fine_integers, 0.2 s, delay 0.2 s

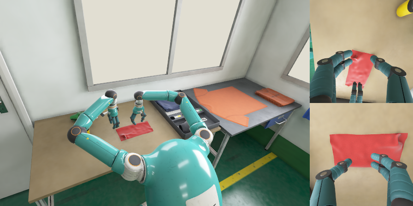R 528 8 892, -1 0 -100, -3 100 0, 45, tips 0 -32 145, 12 31 147, -12 31 147. L 508 209 950, 0 0 -100, 98 18 0, 42, tips 0 30 146, 12 -29 147, -12 -29 147. Base. Camera -365 427 1727, 71 -44 -55, -48 -87 8
52836,838,89197,420,-31318,17,4509,0,-3152,14550,1152,3065,14664,-1152,3068,14662,50782,20923,94991,-20059,-24142,-11,4247,0,3034,14591,1152,-2909,14715,-1151,-2939,14691,0,0,0

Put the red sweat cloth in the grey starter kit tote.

53340,2860,84107,-18,-31324,20,4563,0,-3173,14550,1152,3106,14664,-1151,3109,14663,50777,20911,95012,-20057,-24170,1,4284,0,3052,14591,1152,-2867,14711,-1151,-2927,14689,-6,-1,1
